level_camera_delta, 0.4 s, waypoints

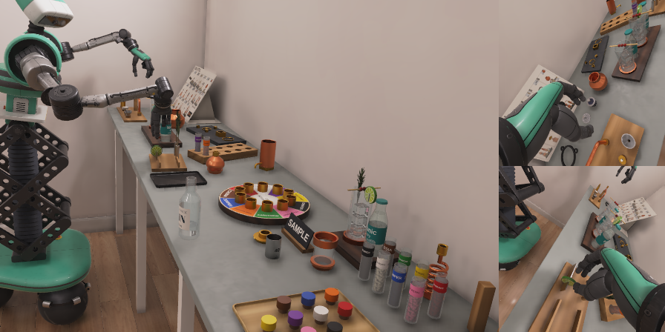R -324 453 1749, 0 100 0, -27 0 96, 18, tips 15 31 125, 24 63 125, 7 63 126, -10 40 66, -21 39 59. L -535 325 2458, 1 100 -1, -97 1 26, 52, tips 15 -13 124, 24 -80 125, 6 -80 125, -10 -40 66, -21 -39 59. Base. Camera 568, 2 30 95, 100 -7 0

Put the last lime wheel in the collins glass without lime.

R501508502500500500499t500500500i500500500m500500500r500500499l500499499 L500500500500500500501t500500500i500500500m500500500r500500500l500499499
